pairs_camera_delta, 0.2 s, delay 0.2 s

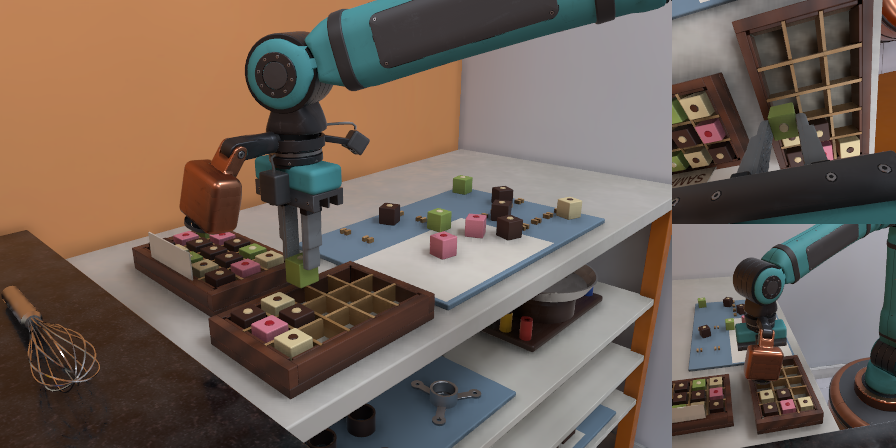R -44 38 728, 3 94 34, 68 23 -70, 29. Camera 371, -3 -94 -34

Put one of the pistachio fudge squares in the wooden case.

position x=+0 y=+12 z=+2 rotation rx=-0.3 ry=-0.1 rz=+0.1 grip=-2
